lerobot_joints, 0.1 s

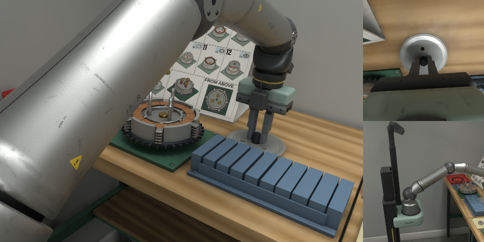R joints -2 54 -4 56 3 70 -1, 720 5 15, -1 0 -100, -1 -100 0, 19. Torso joints 441. Camera 23 -224 372, 77 48 -43, 55 -83 7
{"j1.pos": -2.1, "j2.pos": 54.0, "j3.pos": -3.7, "j4.pos": 56.1, "j5.pos": 3.3, "j6.pos": 70.3, "j7.pos": -0.8, "grip.pos": 17, "t1.pos": 441.1}

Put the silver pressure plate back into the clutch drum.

{"j1.pos": -2.1, "j2.pos": 52.9, "j3.pos": -3.7, "j4.pos": 55.0, "j5.pos": 3.2, "j6.pos": 72.4, "j7.pos": -0.7, "grip.pos": 0, "t1.pos": 441.2}
